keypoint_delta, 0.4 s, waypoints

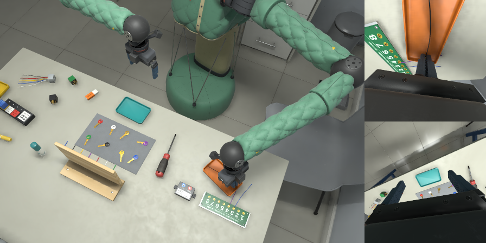R -146 899 720, 0 100 0, 80 0 -60, 110. L 211 1080 304, 17 97 -20, 78 0 63, 3. Camera 1108, 1 88 47, 100 -1 0

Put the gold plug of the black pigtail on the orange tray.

R500500499 L501503499496501498503501504
